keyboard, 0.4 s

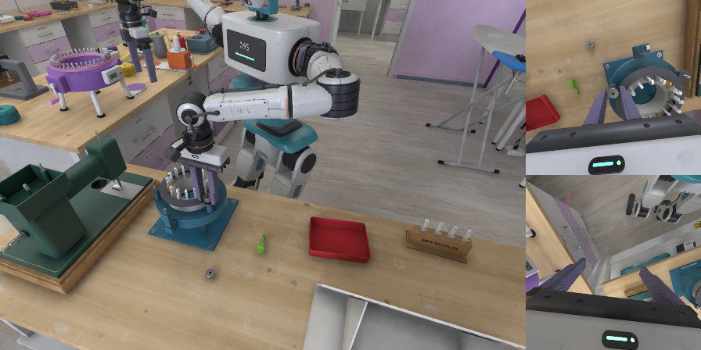R -447 382 1062, 0 100 0, 66 0 -75, 128. L -142 525 535, 0 100 0, -94 0 35, 30. Base. Camera 685, 1 64 77, 100 -2 0

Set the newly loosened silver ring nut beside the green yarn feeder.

L> x30
